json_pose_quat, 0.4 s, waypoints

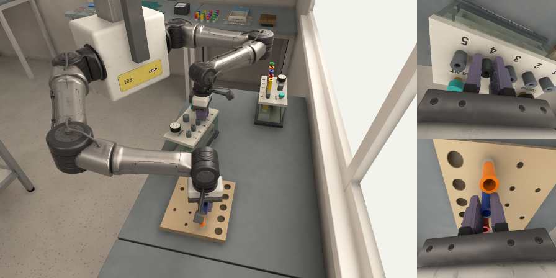R 626 -199 80, 0 0 -100, -70 -71 0, 15. L 374 56 141, -1 -1 -100, 48 -87 0, 17. Base. Camera 928 -518 739, -50 55 -67, 74 68 1
{"right": {"position": [0.626, -0.199, 0.080], "rotation": [0.001, 0.926, -0.379, 0.000], "gripper": 0.015}, "left": {"position": [0.374, 0.056, 0.141], "rotation": [0.003, 0.968, 0.250, -0.004], "gripper": 0.017}, "base": [0.000, 0.000, 0.000]}

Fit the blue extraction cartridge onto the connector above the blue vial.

{"right": {"rotation": [-0.001, 0.926, -0.379, -0.002], "gripper": 0.012}, "left": {"position": [0.374, 0.056, 0.142], "rotation": [0.002, 0.968, 0.249, -0.004], "gripper": 0.032}}
